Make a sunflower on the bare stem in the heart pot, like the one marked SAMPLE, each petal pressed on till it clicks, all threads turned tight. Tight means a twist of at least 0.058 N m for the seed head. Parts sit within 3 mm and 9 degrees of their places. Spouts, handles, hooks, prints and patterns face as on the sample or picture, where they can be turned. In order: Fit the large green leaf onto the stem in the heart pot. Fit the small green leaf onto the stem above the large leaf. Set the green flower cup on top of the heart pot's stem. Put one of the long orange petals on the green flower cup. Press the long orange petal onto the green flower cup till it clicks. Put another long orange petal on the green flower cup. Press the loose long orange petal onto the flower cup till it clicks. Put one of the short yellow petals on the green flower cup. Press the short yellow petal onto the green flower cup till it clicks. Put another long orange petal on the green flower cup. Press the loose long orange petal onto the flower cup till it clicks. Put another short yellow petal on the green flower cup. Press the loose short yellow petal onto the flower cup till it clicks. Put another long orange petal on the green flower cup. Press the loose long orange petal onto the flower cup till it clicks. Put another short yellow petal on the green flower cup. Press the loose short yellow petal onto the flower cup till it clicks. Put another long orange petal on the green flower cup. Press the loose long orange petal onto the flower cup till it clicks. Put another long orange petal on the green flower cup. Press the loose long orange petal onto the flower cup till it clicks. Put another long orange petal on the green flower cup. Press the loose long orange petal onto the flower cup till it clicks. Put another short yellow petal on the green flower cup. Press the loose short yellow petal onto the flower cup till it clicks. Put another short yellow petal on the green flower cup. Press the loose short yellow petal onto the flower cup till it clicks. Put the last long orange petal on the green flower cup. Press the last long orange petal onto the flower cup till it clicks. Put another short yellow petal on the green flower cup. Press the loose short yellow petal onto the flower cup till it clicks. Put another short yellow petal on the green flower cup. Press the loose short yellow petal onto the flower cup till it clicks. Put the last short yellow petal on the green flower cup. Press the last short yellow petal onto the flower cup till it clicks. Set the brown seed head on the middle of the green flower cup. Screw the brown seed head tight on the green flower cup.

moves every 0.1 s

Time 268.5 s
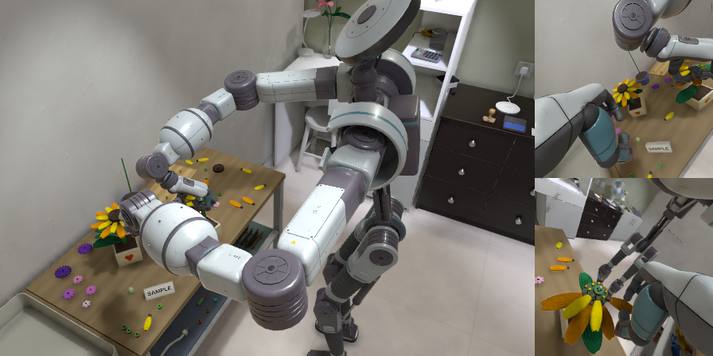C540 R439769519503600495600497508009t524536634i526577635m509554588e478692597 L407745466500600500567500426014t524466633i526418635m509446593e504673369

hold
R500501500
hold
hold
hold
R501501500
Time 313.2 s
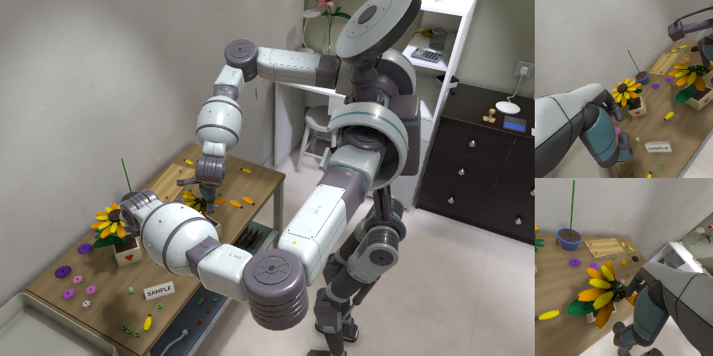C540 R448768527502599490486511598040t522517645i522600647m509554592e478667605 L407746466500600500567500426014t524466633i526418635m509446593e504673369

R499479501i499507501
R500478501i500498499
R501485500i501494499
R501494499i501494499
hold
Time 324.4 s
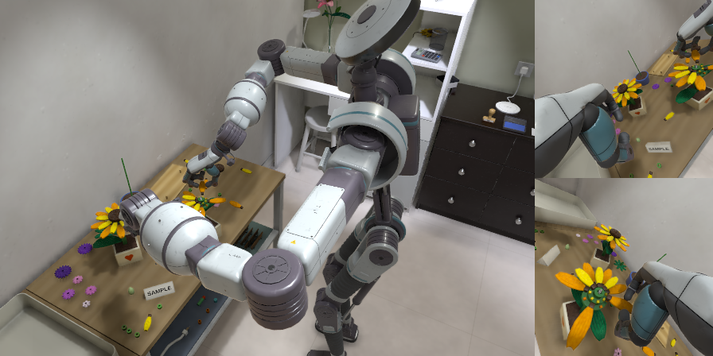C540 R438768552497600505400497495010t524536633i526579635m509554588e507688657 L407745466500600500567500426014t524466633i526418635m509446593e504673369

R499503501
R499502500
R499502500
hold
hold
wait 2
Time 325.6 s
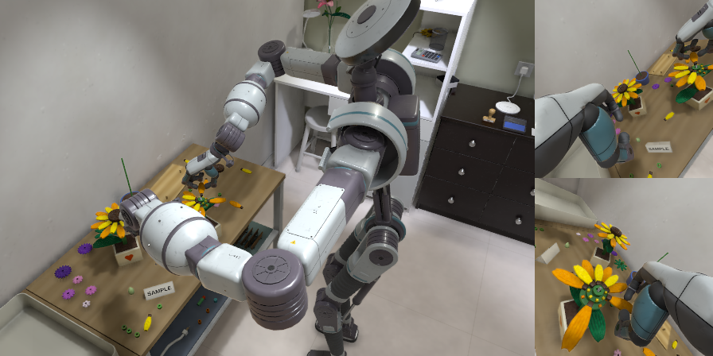C540 R437771553497600505400497494010t524536633i526579635m509554588e508689657 L407745466500600500567500426014t524466633i526418635m509446593e504673369

R499505501
R499505500
R500504500
R500503500
R500501500
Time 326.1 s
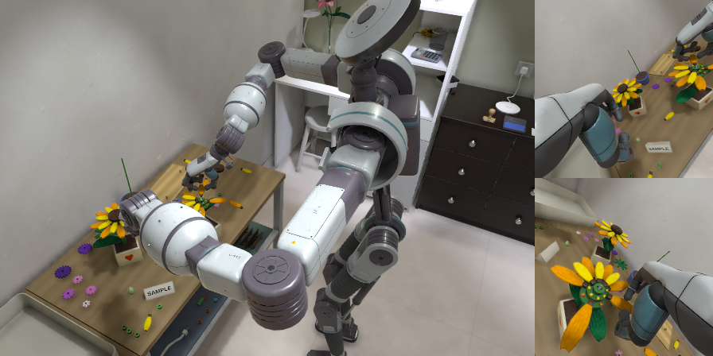C540 R437773553497600505400497494010t524536633i526579635m509554588e508691657 L407745466500600500567500426014t524466633i526418635m509446593e504673369

hold
hold
hold
R499500500
R499500499501499500500
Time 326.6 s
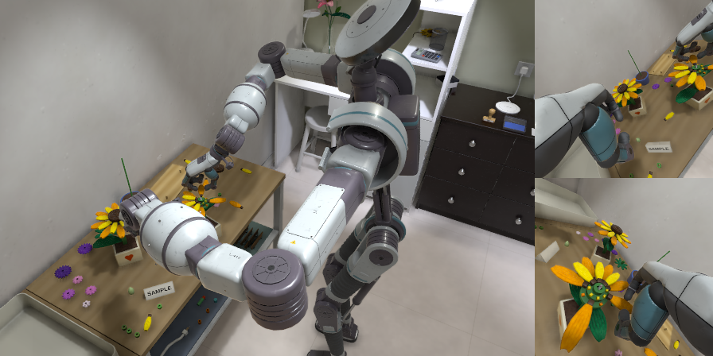C540 R437773553497600505400497494010t524536633i526579635m509554588e508691657 L407745466500600500567500426014t524466633i526418635m509446593e504673369

R499500499
R499500499502500500500
hold
R500500499502500500500
hold
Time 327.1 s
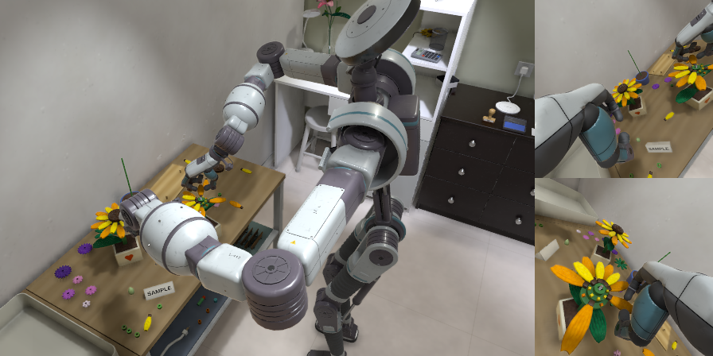C540 R436773553497600507400497493010t524536633i526579635m509554588e507690655 L407745466500600500567500426014t524466633i526418635m509446593e504673369

R500501500502500501500
R500501501
R500501501501500500500
R500500500501500500500
R500500500501500500500
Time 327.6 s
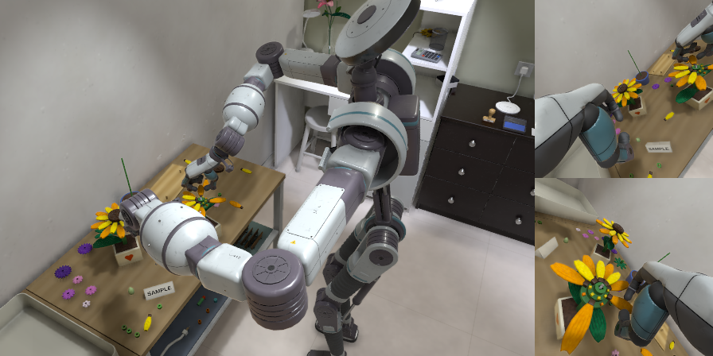C540 R436774553496599510400496493010t524536633i526579635m509554588e506690654 L407745466500600500567500426014t524466633i526418635m509446593e504673369

hold
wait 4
Rt500499500i500501500
hold
Rt500498500i500502500
Rt500498500i500502500
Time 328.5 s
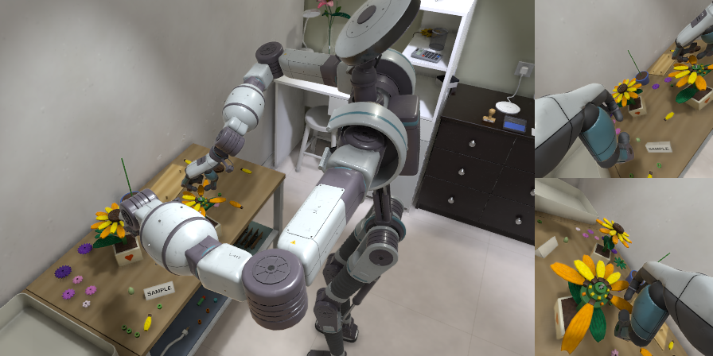C540 R436774553496599510400497493012t524535633i526580635m509554588e506690654 L407745466500600500567500426014t524466633i526418635m509446593e504673369

Rt500497500i499504500m500500501
Rm500500503
hold
Ri500501500m500500503
R500497500
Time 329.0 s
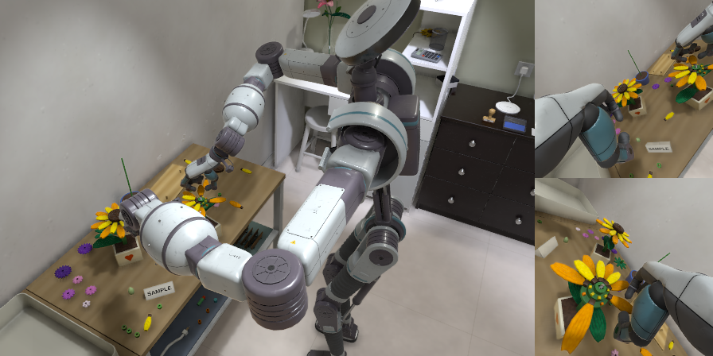C540 R436774553496599510400497493017t524532633i525584635m509554591e506690654 L407745466500600500567500426014t524466633i526418635m509446593e504673369

R500491500
R500487500m500500501
R500486500
R500489500
hold
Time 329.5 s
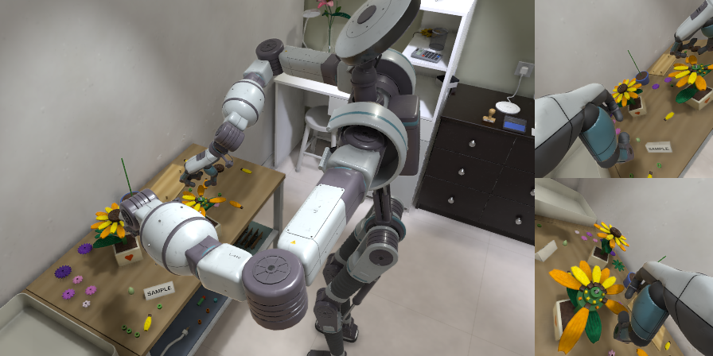C540 R436768553496599510400496493017t524532633i526584635m509554593e506686655 L407745466500600500567500426014t524466633i526418635m509446593e504673369

R500499500
hold
hold
R502499498500500499500t500496500i499504500
R505498496499499498500t500492501i499507500
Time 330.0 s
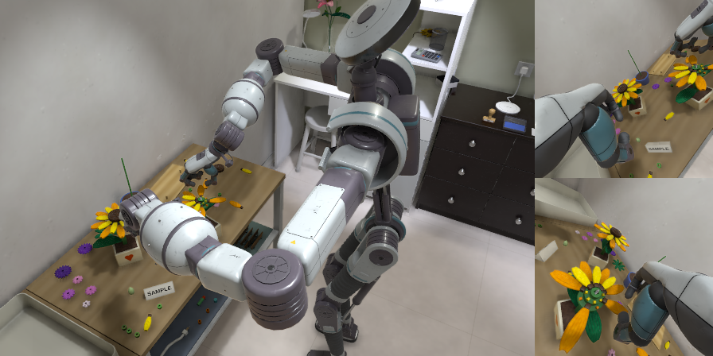C540 R437767553497599510400498493020t524530633i525586635m509554593e506686655 L407745466500600500567500426014t524466633i526418635m509446593e504673369

R507497495498498497500t499490505i498510504
R507497495498498497500t496489511i497511510
R507497495498499497500t496493510i498506509
R507498494499499497500t498497506i499504507
R504499496499499497500t499499502
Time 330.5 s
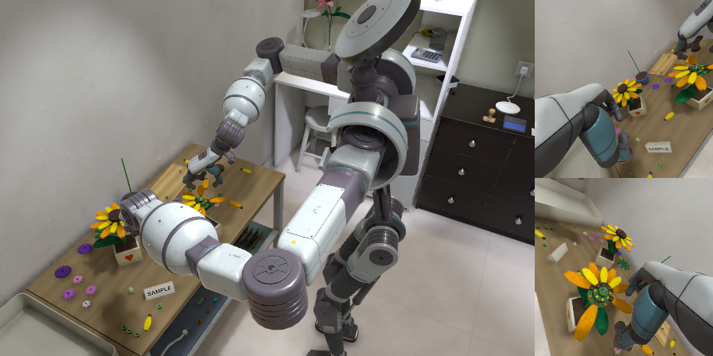C540 R441766550502600507401502490038t521518644i522599646m509554593e506685655 L407745466500600500567500426014t524466633i526418635m509446593e504673369

R501499498
Rt501499501
R501499500
R503499498499499499500
R506498496499498498500
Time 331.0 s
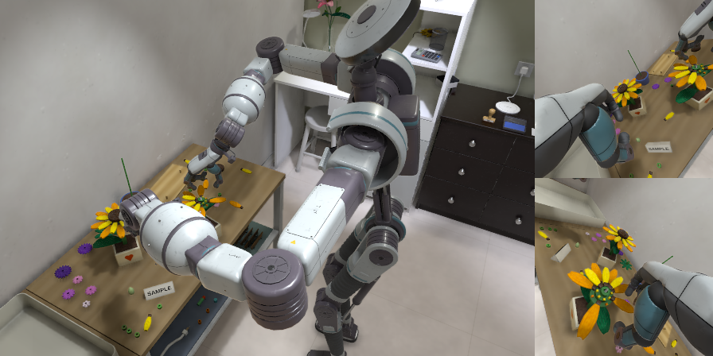C540 R442766549504600506401504489039t521517645i522599647m509554593e506685655 L407745466500600500567500426014t524466633i526418635m509446593e504673369

R508497494498498497500e499494500
R508497494498499496500e499494499
R507497494498499496500
R507498494498498496500
R508500495498498497500
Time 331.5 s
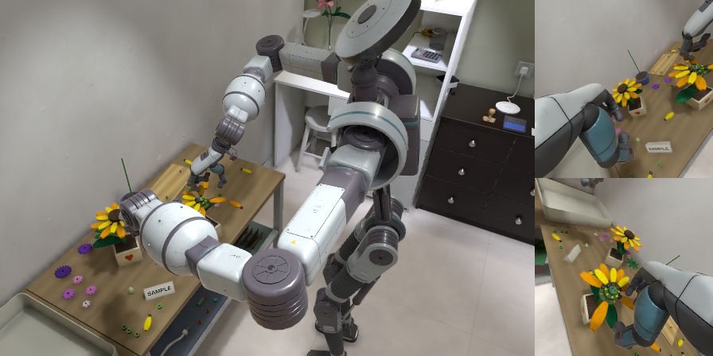C540 R446764546510599503402510486039t521517645i522599647m509554593e506683655 L407746466500600500567500426014t524466633i526418635m509446593e504673369

R507501496499499497500
R504505497499499498500
R501510498
R499512500
R498510500
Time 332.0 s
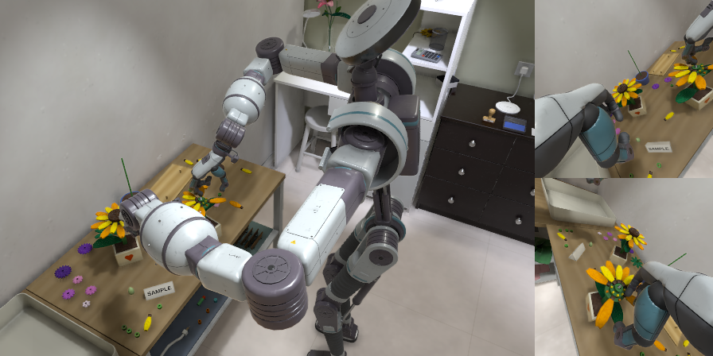C540 R447768545512599502402512484038t521517645i523597646m509554593e506685655 L407745466500600500567500426014t524466633i526418635m509446593e504673369

R498509500
R500510500
R500509501i499504501
Ri499506501
hold
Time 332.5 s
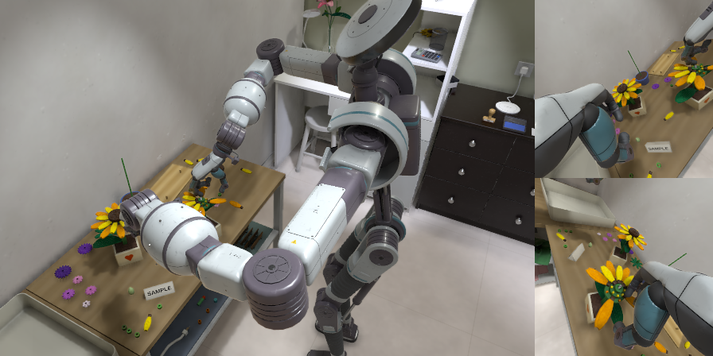C540 R447769544510599501402510484037t522517645i523595645m509554593e506686655 L407746466500600500567500426014t524466633i526418635m509446593e504673369

Ri499507502
R500506500i498508502
R499507500
R499508500i498509502
hold
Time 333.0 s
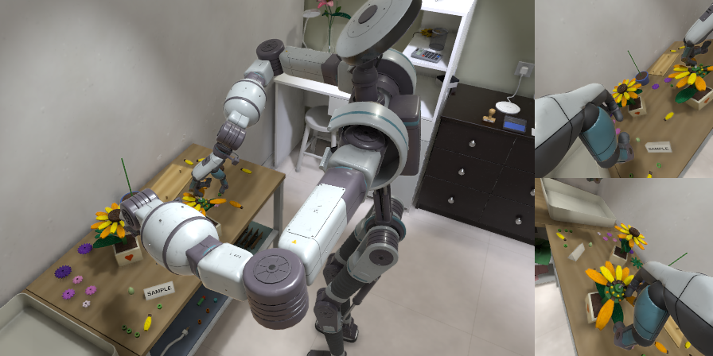C540 R447770544510599501402510484038t522517645i522596645m509554593e506687655 L407745466500600500567500426014t524466633i526418635m509446593e504673369

R499507501i498510503
Ri498510502
Ri498511502
hold
R499506501i498511502
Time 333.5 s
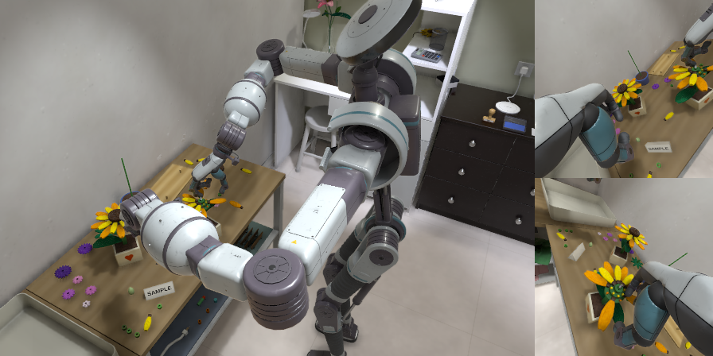C540 R447770544510599501402510484038t522517645i522598646m509554593e506687655 L407745466500600500567500426014t524466633i526418635m509446593e504673369

R499502501
R499496501i498511502
R498487501
R499479500i500500499
R500479500i501493499
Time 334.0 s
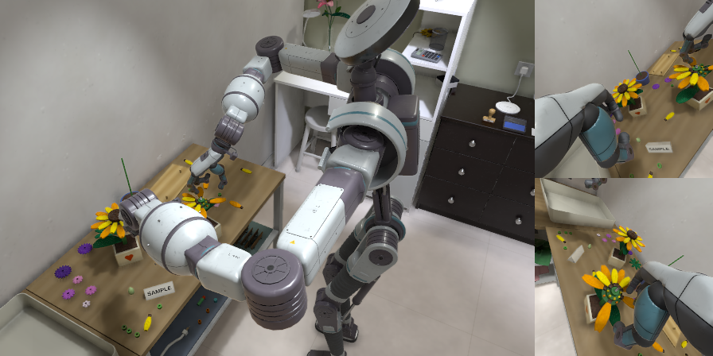C540 R446763545511599502402511484043t522517645i521607648m509554593e506684655 L406745466500600500567500426014t524466633i526418635m509446593e504673369

R501487500i501492499
R500494500i501494499
hold
hold
hold
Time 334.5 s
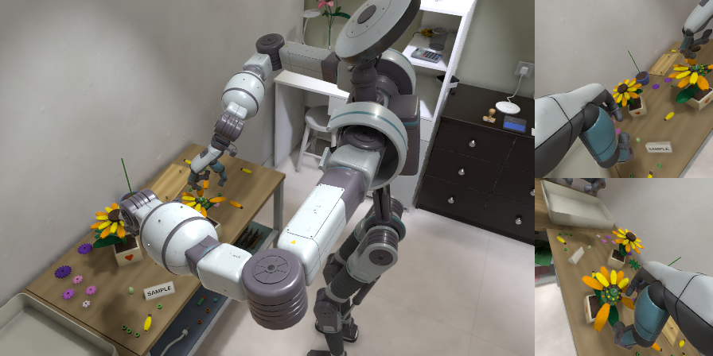C540 R447761545512599502402512484039t522517645i522599647m509554593e506681655 L407745466500600500567500426014t524466633i526418635m509446593e504673369

hold
hold
R501496500500499500500t501503494i501497494
R501491502500498500500t502506488i502493488
R503485508500496501500t502509489i502491490
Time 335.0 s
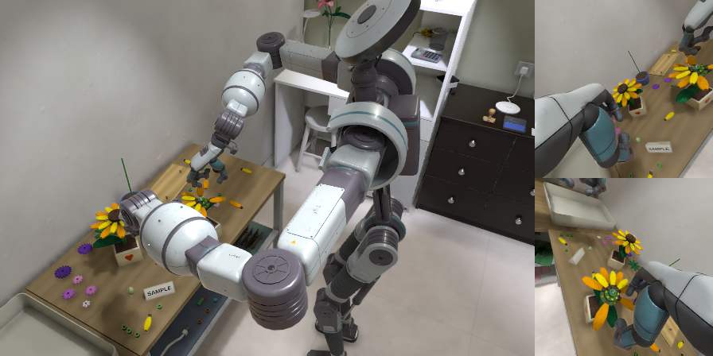C540 R447758545511599502402512482031t523522637i524593638m509554593e506680656 L407745466500600500567500426014t524466633i526418635m509446593e504673369

R507484515500493501500t501510494i502491495
R512491526499491501500t501508498i501496499
R516502536499489502500i501496500
R518516541499488502500t500495502i500498499e542503536
R517526540499487502500t500503498i501489497m500500497e543507533
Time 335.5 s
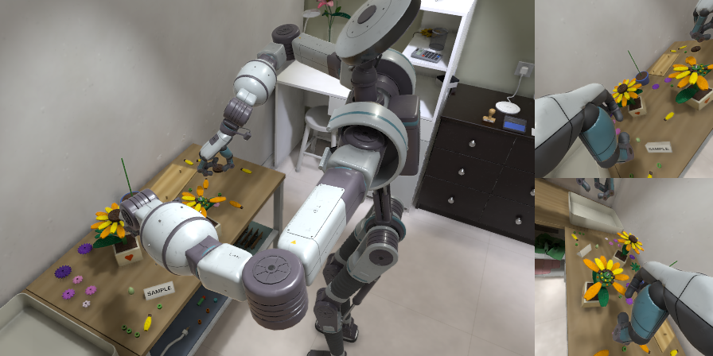C540 R454759562507600503407508464021t524529634i525586635m509554593e521677670 L407745466500600500567500426014t524466633i526418635m509446593e504673369

R515535536498486502500t500500499i500498500m499500500e540512527
R513540532498486502500t500504498i500497500m499500500e536513522
R512544527498487502500t500500501i499504502m500500502
R510545523498487502500
R509548519498487502500
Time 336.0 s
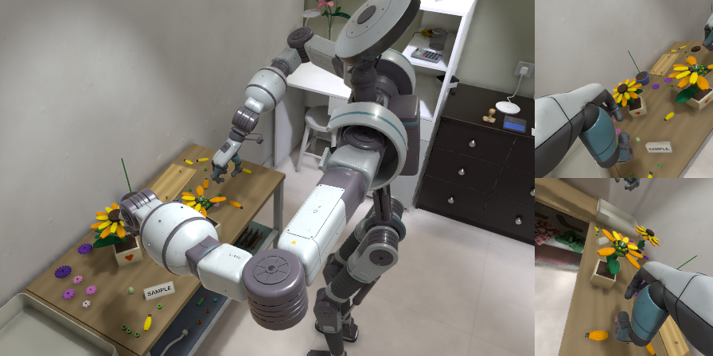C540 R460781577502600502419503442017t524531634i525584635m508554593e539685681 L407745466500600500567500426014t524466633i526418635m509446593e504673369

R507550516498487502500i500501500
R505551512498487502500e499510498
R503548508498488502500
R502541505499490501500
R502534503499492501500
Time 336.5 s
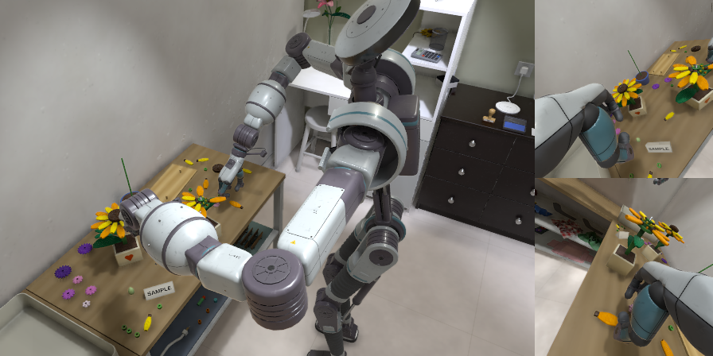C540 R462806582499600499433499425017t524531634i525584635m509554593e538690680 L407745466500600500567500426014t524466633i526418635m509446593e504673369

R500523501499494501500e486498492
R501514501499496500500e487494493
R499505500e492495496
Re497499499
R500500500
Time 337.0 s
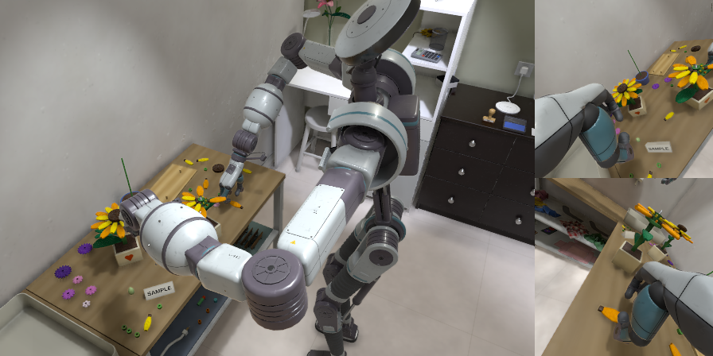C540 R462811582499600498437497422017t524531634i525584635m509554593e533690677 L407746466500600500567500426014t524466633i526418635m509446593e504673369

hold
hold
hold
hold
R500504501500499500500e495497498
R501508502500498500500e490493495
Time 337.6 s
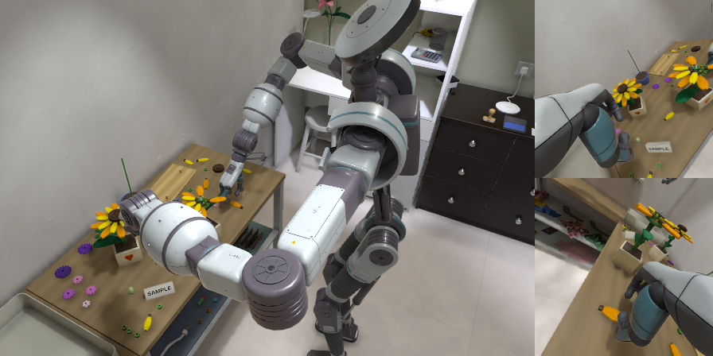C540 R462812582499600498438497422017t524531634i525584635m509554593e532689677 L407746466500600500567500426014t524466633i526418635m509446593e504673369

R502515503500496500500e484490491
R502519504500495500500e480490488
R502519503e483494489
R502515502500498500500e489500492
R501511501e495503496
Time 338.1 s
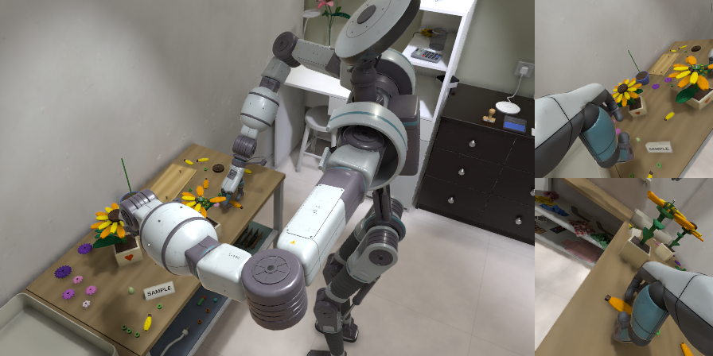C540 R463820583498600497443497418017t524531634i525584635m509554593e525686672 L407745466500600500567500426014t524466633i526418635m509446593e504673369

R501509501e497506498
R500505500e500505499
R500503500e501503500
Re501503500
hold
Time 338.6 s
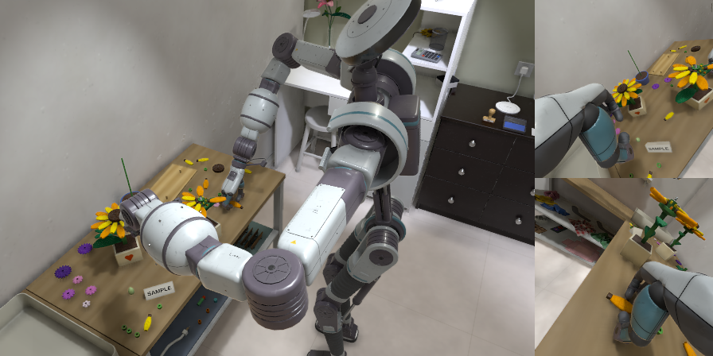C540 R463822583498600498443497418017t524532633i526584635m509554593e524687671 L407746466500600500567500426014t524466633i526418635m509446593e504673369

Rt500502500i500499500
Rt500505500i500496500
Re499501499
Ri500496500
Ri500496501
Ri500496501
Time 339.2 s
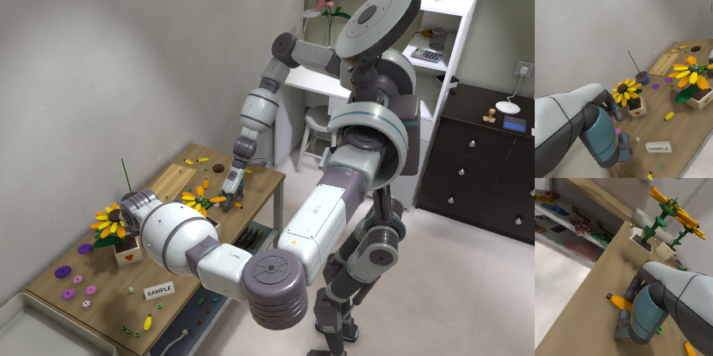C540 R463822583498600498443497418011t524536633i526580635m509554593e523686671 L407745466500600500567500426014t524466633i526418635m509446593e504673369

Rt500498500i500500501m500500499
Ri500501500m500500497
Rt500501500i500499500
Rm500500497
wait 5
R500499500
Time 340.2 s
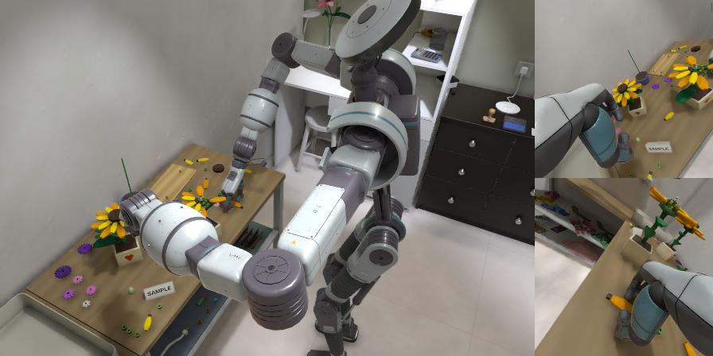C540 R463822583498600497443497418011t524536633i526579635m509554589e523687671 L407745466500600500567500426014t524466633i526418635m509446593e504673369

R500496500e499495500
R500491500m500500499e499491501
R500487500e500488501
R500483500e500484502
R500479500t500502499i500498499e500480501
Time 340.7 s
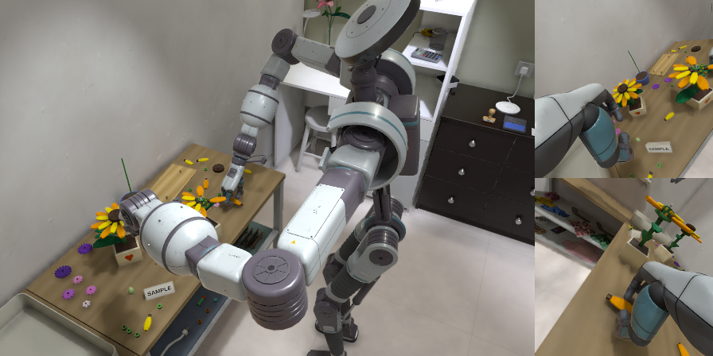C540 R463816583498600498443497418010t524536633i526579635m509554588e524682672 L407745466500600500567500426014t524466633i526418635m509446593e504673369

R501483500e499483501
R499488500e499488500
R501497500i500499500e498494499
Re499497499
R500500500
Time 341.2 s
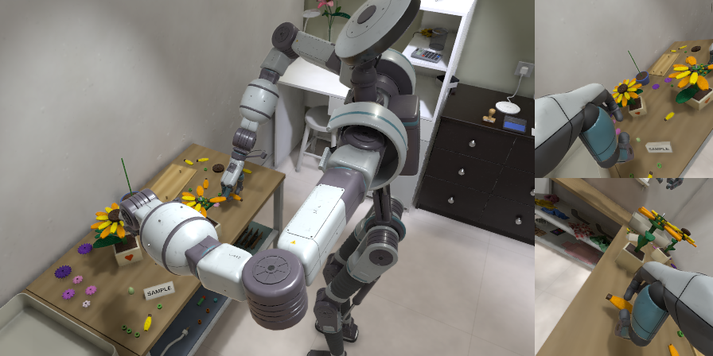C540 R463811583498600498443497418009t524536633i526578635m509554588e524676672 L407745466500600500567500426014t524466633i526418635m509446593e504673369

hold
R500499500
R500496500500503500500
R500491499501506500500
R501485499500510500500
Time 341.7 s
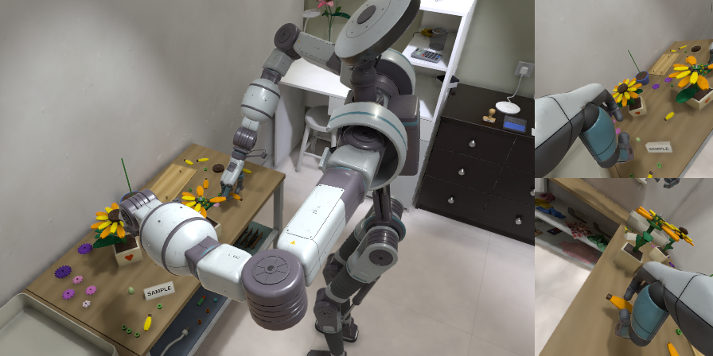C540 R463809583498600498439498421009t524537633i526578635m509554588e527679674 L407746466500600500567500426014t524466633i526418635m509446593e504673369

R500478499500514501500
R500474499500517501500
R499471498501518501500e530521513
R498470496501519501500
R497471494501519501500
